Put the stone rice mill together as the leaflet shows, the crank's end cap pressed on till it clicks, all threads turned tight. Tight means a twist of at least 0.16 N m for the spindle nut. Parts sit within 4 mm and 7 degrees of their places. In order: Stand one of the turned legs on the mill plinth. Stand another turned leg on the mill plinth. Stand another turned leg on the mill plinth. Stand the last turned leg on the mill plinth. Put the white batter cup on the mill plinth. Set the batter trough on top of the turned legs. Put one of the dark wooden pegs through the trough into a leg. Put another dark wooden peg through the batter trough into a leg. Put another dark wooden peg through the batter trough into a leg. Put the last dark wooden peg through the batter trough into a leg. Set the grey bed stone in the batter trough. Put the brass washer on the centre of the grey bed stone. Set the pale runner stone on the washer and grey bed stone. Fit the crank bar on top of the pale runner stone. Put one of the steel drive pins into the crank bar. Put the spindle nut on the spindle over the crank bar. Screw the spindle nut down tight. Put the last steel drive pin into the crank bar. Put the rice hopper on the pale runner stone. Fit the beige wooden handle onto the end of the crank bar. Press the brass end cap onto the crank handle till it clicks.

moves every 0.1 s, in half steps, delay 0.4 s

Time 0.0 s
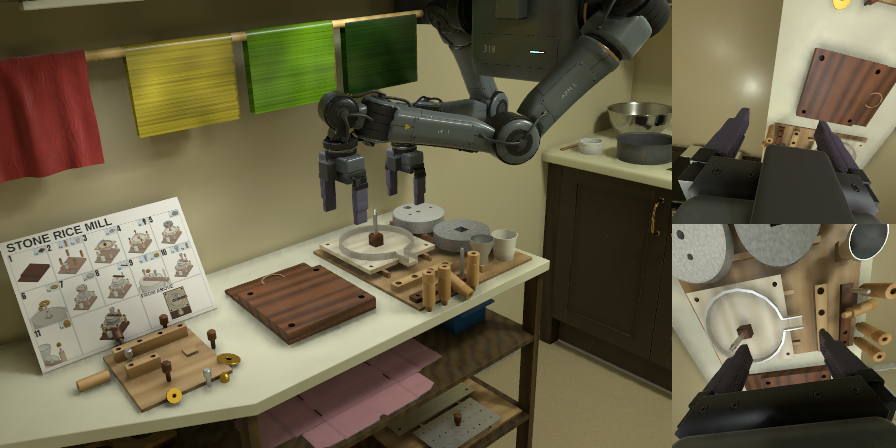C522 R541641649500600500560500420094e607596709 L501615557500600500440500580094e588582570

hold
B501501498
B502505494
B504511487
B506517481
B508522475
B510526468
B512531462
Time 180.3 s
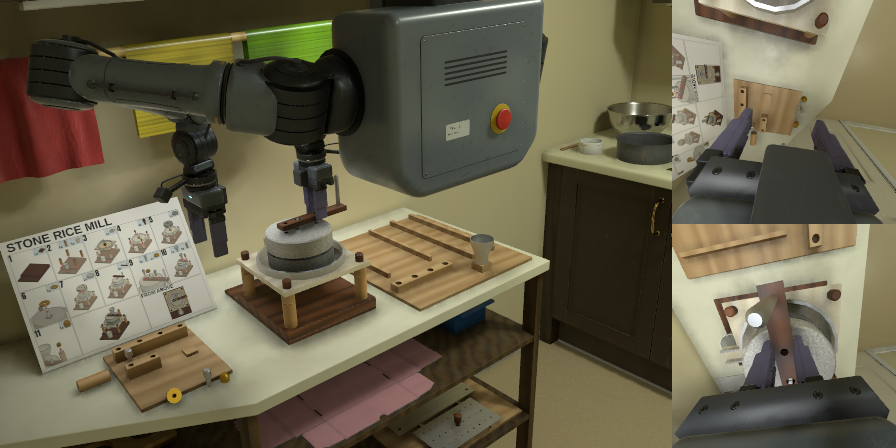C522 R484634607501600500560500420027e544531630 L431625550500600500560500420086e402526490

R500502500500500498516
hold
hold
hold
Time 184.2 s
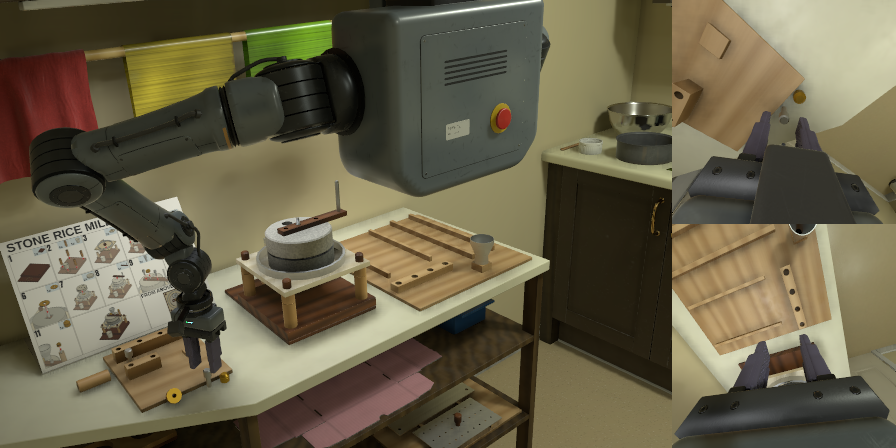C522 R538625628500600500546500411043e604524637 L427680522500600500592500461038e403558474

L500500500502500500462
hold
L502500500500500500500
hold
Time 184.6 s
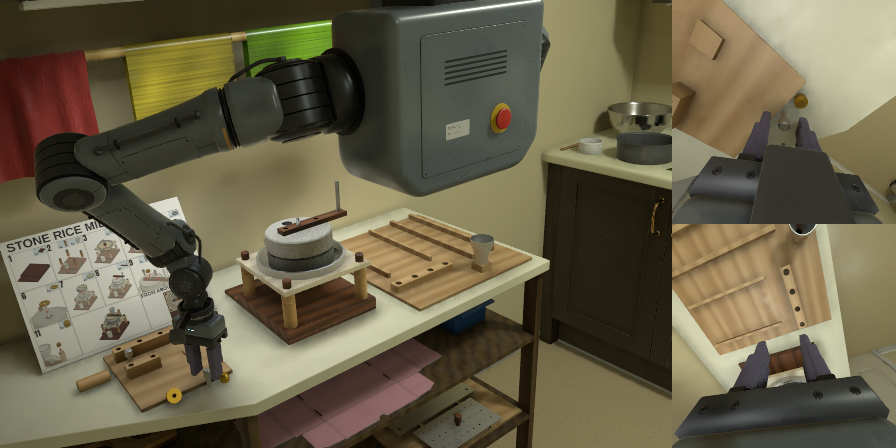C522 R538625628500600500546500411043e604524637 L427683522500600500592500461038e403559475

hold
hold
hold
hold
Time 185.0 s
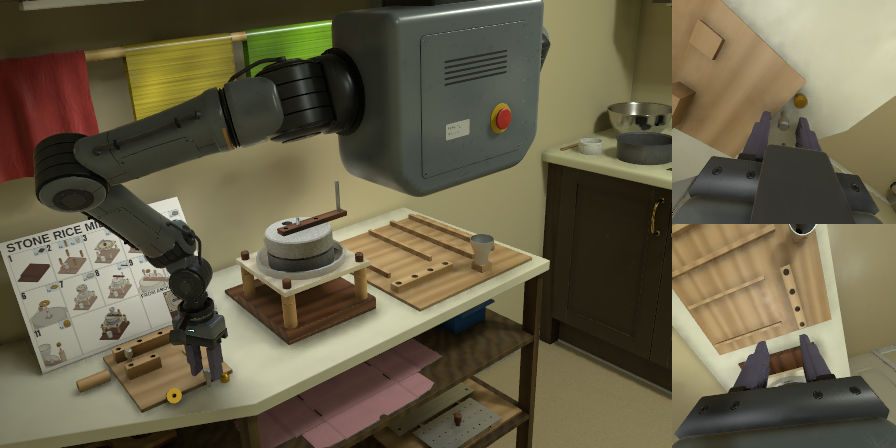C522 R538625628500600500546500411043e604524637 L427683522500600500592500461032e403559475

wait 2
L500474502
L503444505500502500500
L508422517500510500500
L520410532500518500500e493464506
L531410546498522499500e490468529
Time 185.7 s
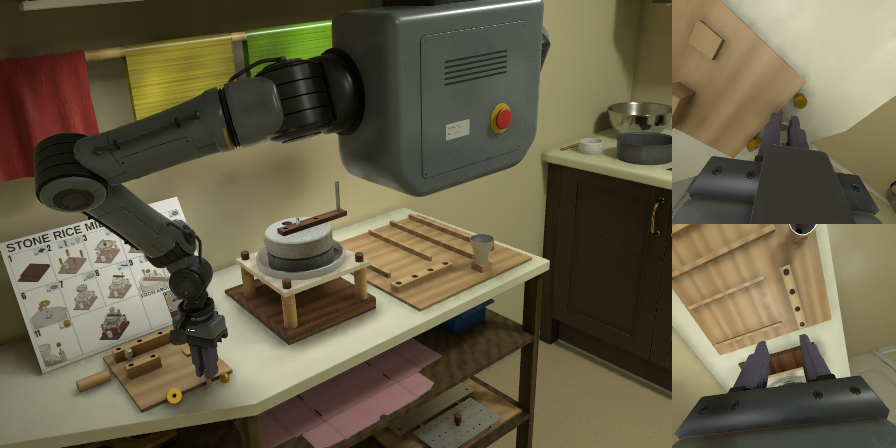C522 R538625628500600500546500411043e604524637 L427683522500600500592500461015e403559475

L538416555498522499500e492470551
L542424564500524500500
L545430569500524500500
L548436573500524500500
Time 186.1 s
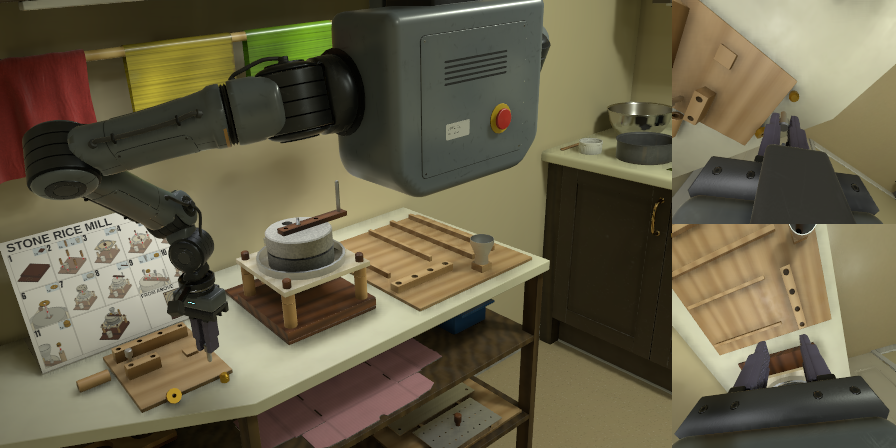C522 R538625628500600500546500411043e604524637 L430667526500600501589500454015e402553472

L549438577500524500500
L551442578500524498500e515470597
Re502498500 L553446578500524498500e522454600
L553448578500522500500e529448598
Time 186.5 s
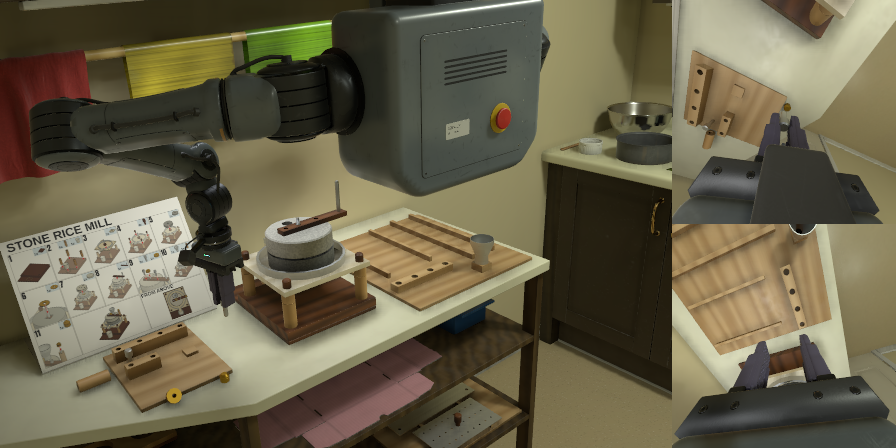C522 R538625628500600500546500411043e604524637 L439649540501600501579500439015e401547485

L554450580500524500500e534454591
L554452582500524498500e541450585
L555454584501524498500e553446584
L555458584502524500500e555458577
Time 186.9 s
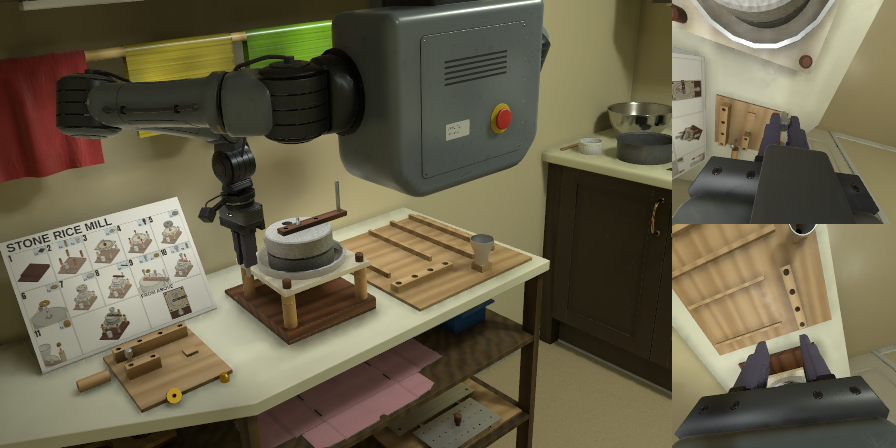C522 R538625628500600500546500411043e604524637 L450636557501600500566500425015e404539507

L555460584502522500500e556472571
L557464585502522500500e559478568
R500500500 L557472585502524500500e571468567
L557490583500520500500e580474567
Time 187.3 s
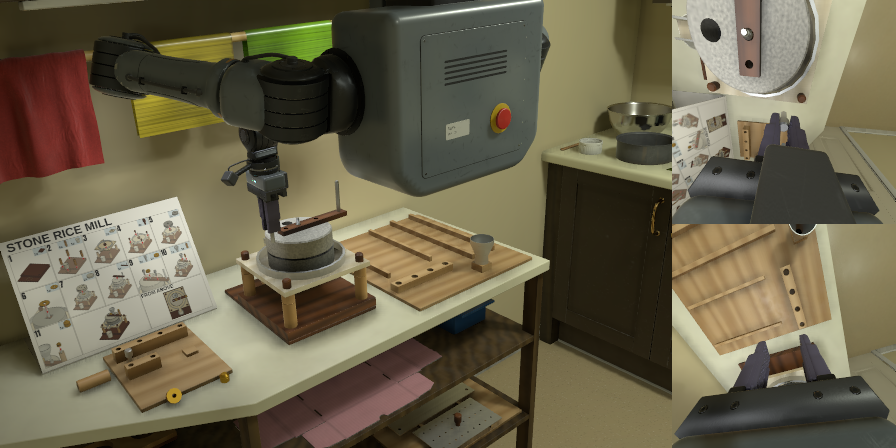C522 R538625628500600500546500411043e604524637 L462625575502600500552499414015e414528527

L551506578500514500500e574494561
L538526557502508500500
L517538529
L506526509
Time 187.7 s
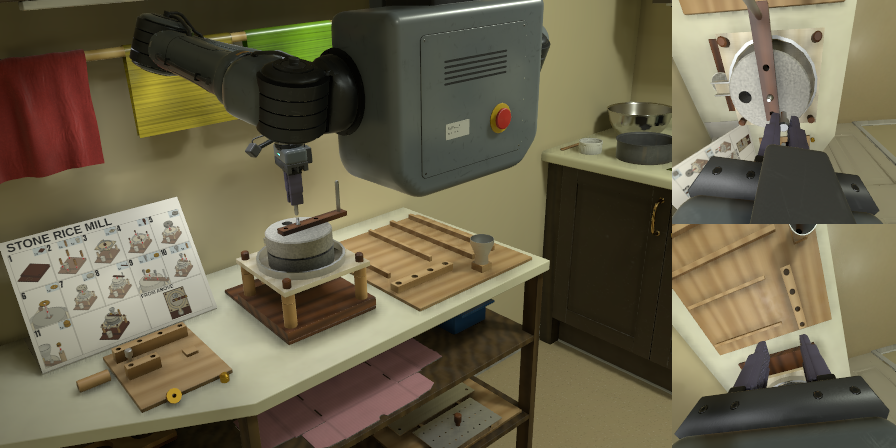C522 R538625628500600500546500411043e604524637 L475618594502600500535500406015e428521543

hold
L500500500
hold
hold
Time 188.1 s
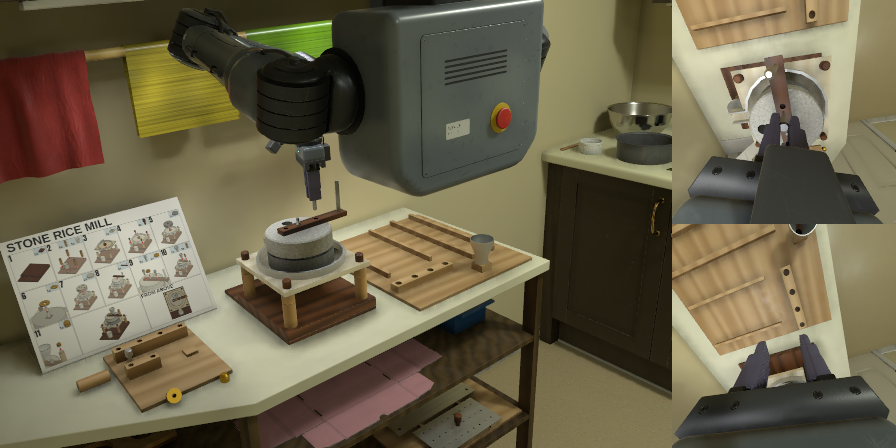C522 R539625628500600500546500411043e604524637 L483622606502600500529500404015e440523553

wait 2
L498500500504500489500
L498500500506500480500
L496498499507500476500
L498498500508500473500
L498498499509500475500
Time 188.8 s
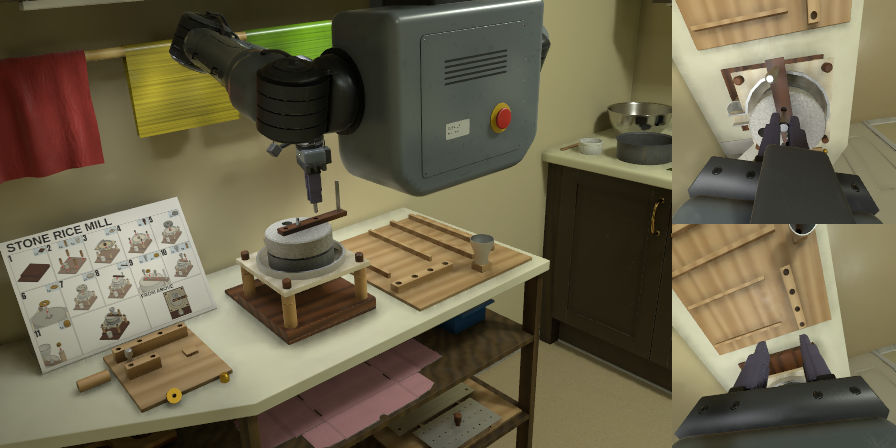C522 R538625628500600500546500411043e604524637 L483623607502600501529500404015e440524553

L498498499507500478500
L498500500503500487500
L500500500
hold
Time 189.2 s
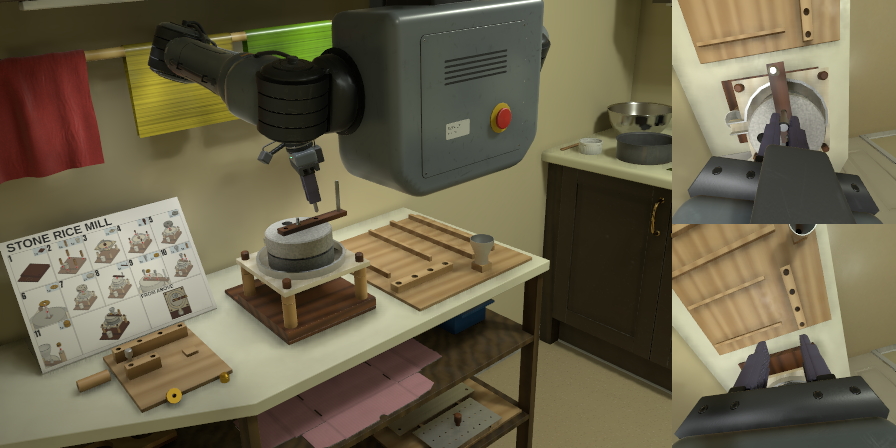C522 R538625628500600500546500411043e604524637 L483623607519598506529500404015e430528546

hold
hold
hold
hold
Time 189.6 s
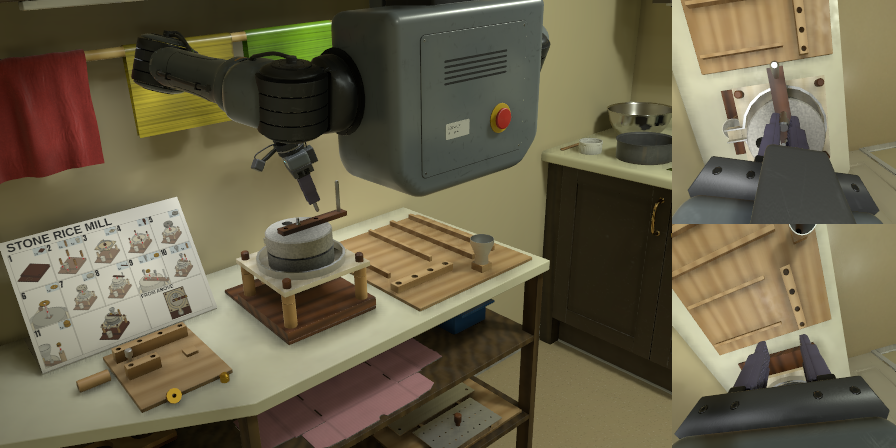C522 R538625628500600500546500411043e604524637 L483623607529595509529500404015e425531541

L500500500496500511500
L500502500493500522500
L502502501492500527500
L500502500492500529500e557474542
L500500500492500527500
L502500501493500524500
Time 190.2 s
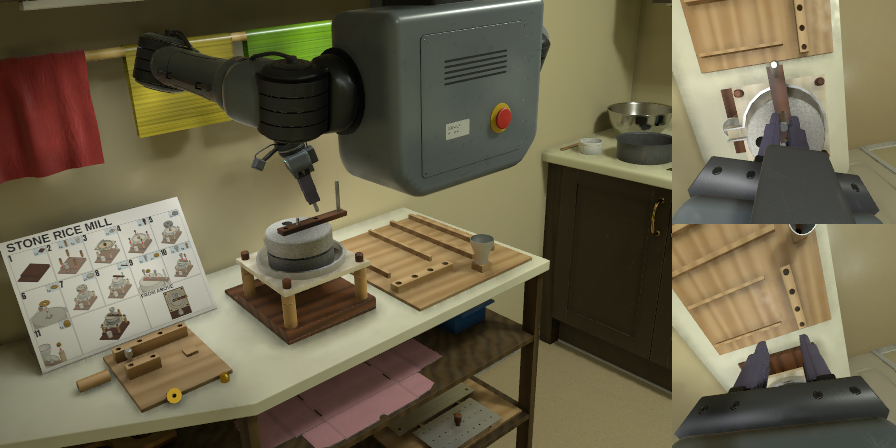C522 R538625628500600500546500411043e604524637 L483623607526596508529500404015e426530543

L502500501495500515500
L500500500
hold
hold
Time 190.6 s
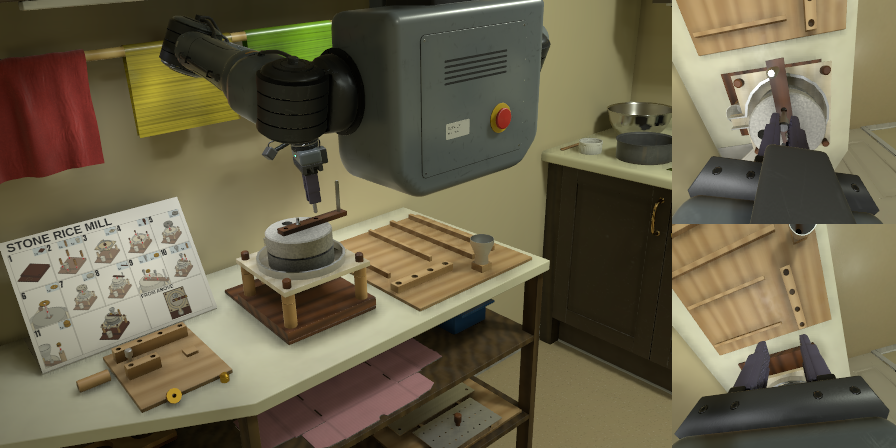C522 R538625628500600500546500411043e604524637 L483623607506600502529500404015e438525552

hold
hold
hold
L500510500
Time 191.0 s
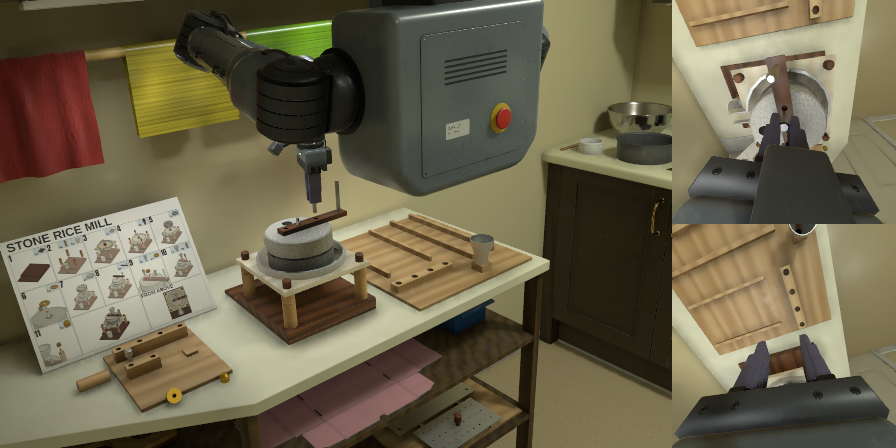C522 R538625628500600500546500411043e604524637 L483623607499600500529500404015e442524554

L502520500
L502522500
L500520500
L500526500501500498500
L500532500
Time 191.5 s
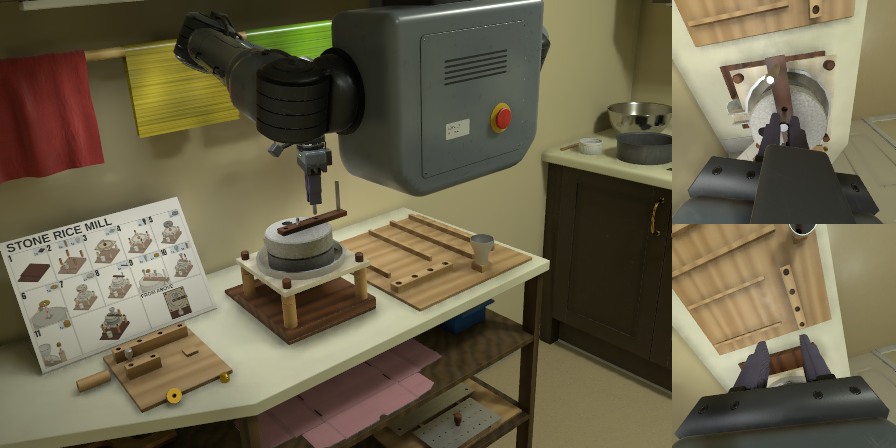C522 R538625628500600500546500411043e604524637 L483625607499600499529500404015e442524554

L500528500500500500500
L500518500
L500508500
L500504500
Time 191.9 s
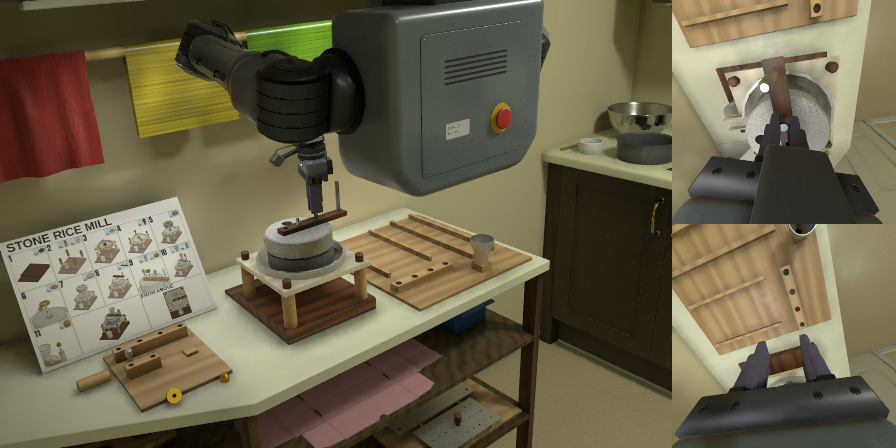C522 R538625628500600500546500411043e604524637 L483631607500600500529500404015e442528555

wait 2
L484502512
L471502523e504494501
L457502527
L451502520
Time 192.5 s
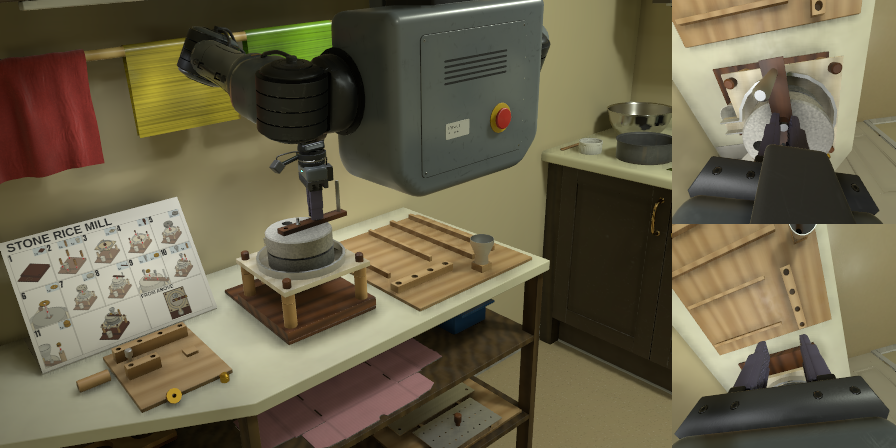C522 R538625628500600500546500411043e604524637 L483634607500600500529500404015e442531556

L451502510
L451502499
L452502489
L452502479
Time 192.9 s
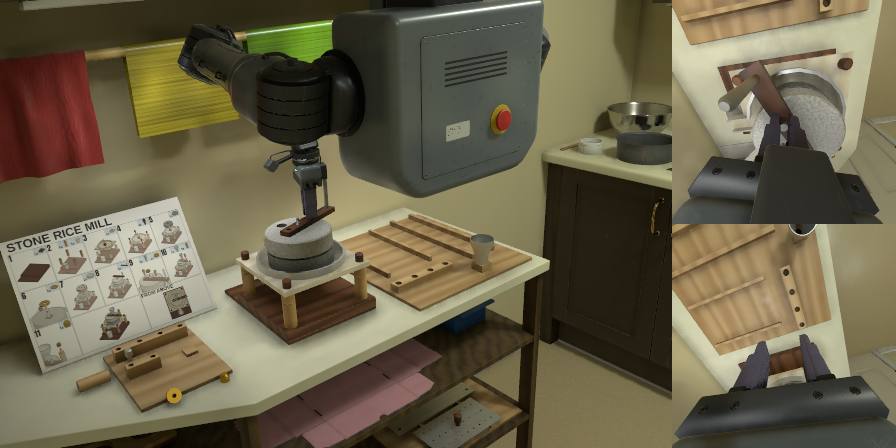C522 R539625628500600500546500411043e604524637 L478634611500600500528500404015e443530556

L458502469
L465502463
L475502457
L483502453
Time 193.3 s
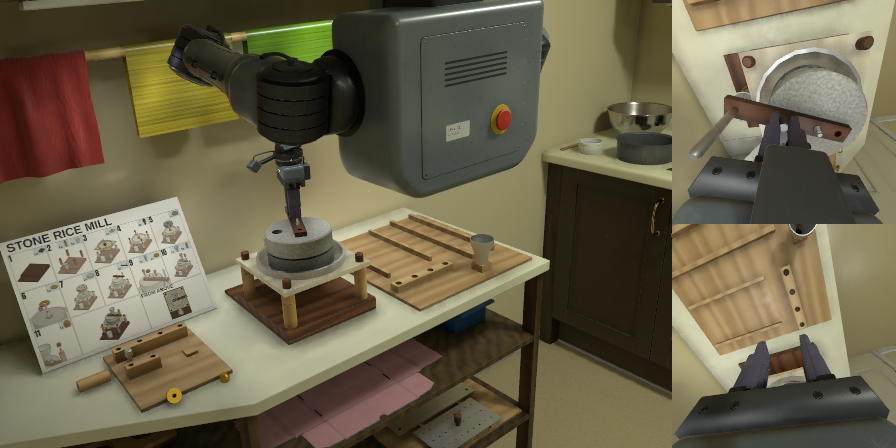C522 R539625628500600500546500411043e604524637 L469634611500600500529500404015e438529553

L494502450
L503502450e481490480
L512504454
L516504461
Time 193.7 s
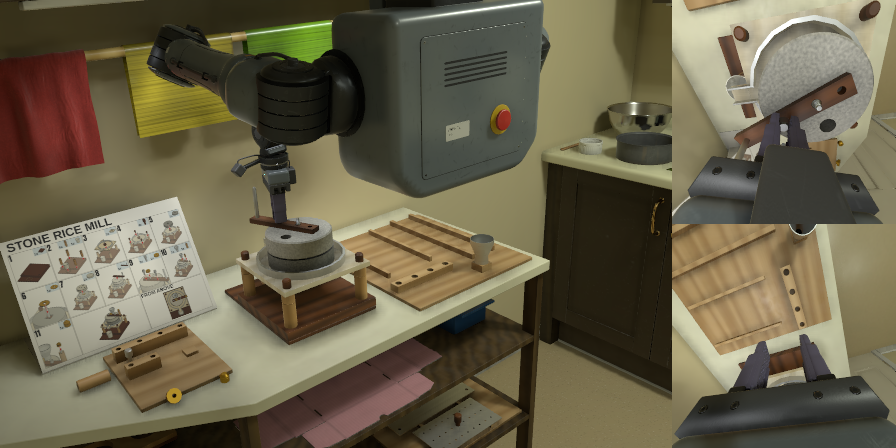C522 R538625628500600500546500411043e604524637 L461634604500600501529501404015e430528546

L513504476
hold
hold
hold
